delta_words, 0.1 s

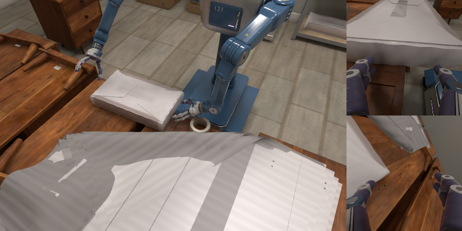R -486 868 1039, -28 55 -79, -66 -70 -26, 119, tips 0 -69 146, 12 68 146, -12 68 147. L 34 1011 887, -78 52 34, 40 0 92, 120, tips 0 69 145, 12 -68 147, -12 -68 147. Camera 1056, 0 77 64, 100 0 0

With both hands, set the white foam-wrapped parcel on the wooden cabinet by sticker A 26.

R right 8 up 2 near 9 tipnear 1 cw 2 tipright 4 open 1t500500500i500500500m500500500 L left 17 away 4 tipleft 1 open 1t500500500i500501500m500500500
